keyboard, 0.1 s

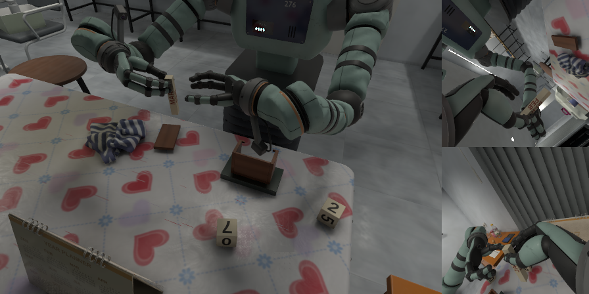R -97 247 464, 97 25 -8, -9 2 -100, 9, tips 13 28 105, 17 50 105, 4 49 106. L -44 261 460, -99 10 7, -7 -1 -100, 44, tips 13 -11 105, 18 -67 106, 3 -68 105. Base. Camera 530, 2 66 75, 100 -3 0

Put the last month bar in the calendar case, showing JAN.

R> d2 r4 l1 x9
